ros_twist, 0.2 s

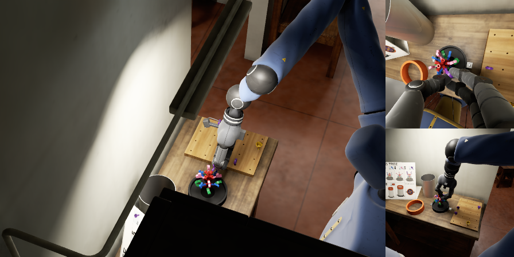R 550 -2 125, 5 28 -96, 20 -94 -27, 0, tips 0 -7 175, 15 7 178, -15 2 175. Camera 110 1013 1655, 30 -56 -78, -87 -49 2

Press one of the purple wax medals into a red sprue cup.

twist: {linear: {x: -0.001, y: 0.015, z: -0.010}, angular: {x: 0.00, y: 0.00, z: 0.00}}
gripper: {position: 0.000}
thumb: {thumb_x: 0.000, thumb_y: 0.000, thumb_z: 0.000}
index: {index_x: 0.000, index_y: 0.000, index_z: 0.000}
middle: {middle_x: 0.000, middle_y: 0.000, middle_z: 0.000}
